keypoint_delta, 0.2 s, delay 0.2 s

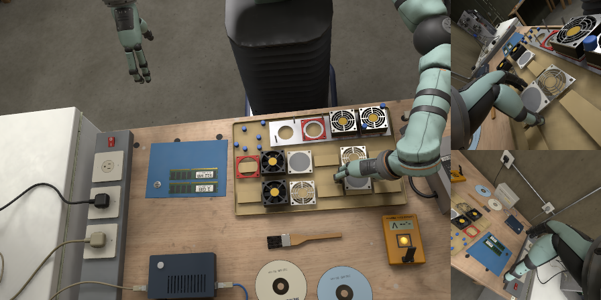R -291 655 497, 0 100 0, -3 0 -100, 81, tips 13 -10 103, 18 89 104, 3 90 105. L 121 997 333, -1 100 4, 100 1 -3, 68, tips 13 1 105, 18 -79 105, 3 -80 105. Camera 1900, -18 90 39, 98 20 0

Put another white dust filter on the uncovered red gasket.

R500500500500500500500500500 L500501501490499500510500499t500495500i500505500m500505500
